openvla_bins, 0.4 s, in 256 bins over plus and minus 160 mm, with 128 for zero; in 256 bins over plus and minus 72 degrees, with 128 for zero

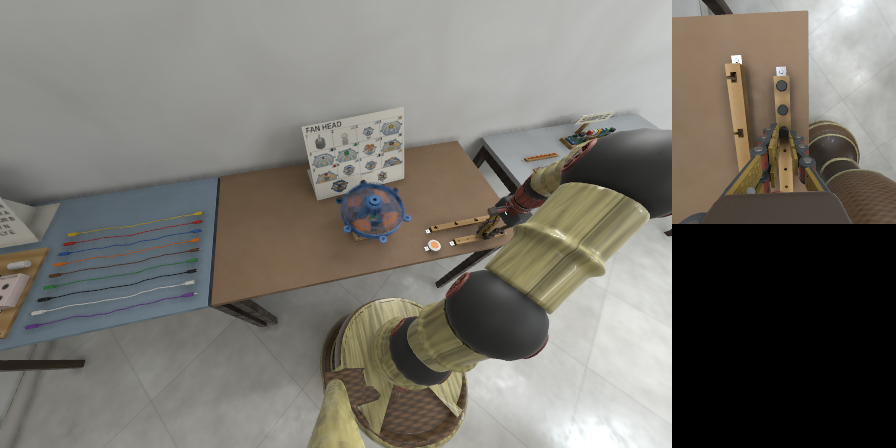R 575 35 857, 0 51 86, 21 84 -50, 15. Base. Camera 793, 0 -51 -86

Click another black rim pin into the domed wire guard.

113 112 94 128 127 126 0 128 128 128
